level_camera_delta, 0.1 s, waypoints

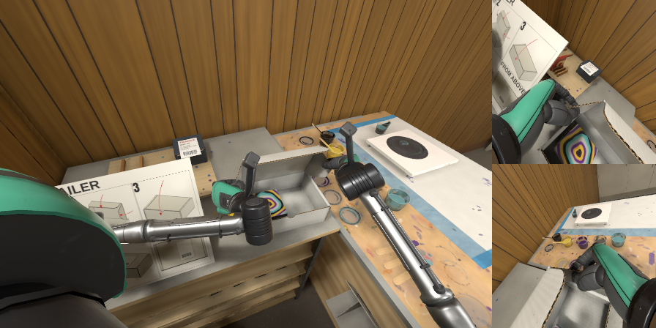R 222 422 464, -40 60 69, 90 13 42, 0, tips 8 46 121, 18 55 127, 6 45 63, -10 43 56, -22 42 50. L -31 429 397, 28 54 79, 96 -14 -24, 0, tips 15 -44 123, 17 -56 125, 7 -45 62, -10 -43 56, -22 -42 51. Base. Head 29 40. Camera 603, -1 67 74, 100 2 0

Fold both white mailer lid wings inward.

R492501495502494503501t504516492i502477490m500500500r500500500l501499501 L512502499503495497500t505481491i504522490m500500500r499500501l500500500 B500500500 E499500
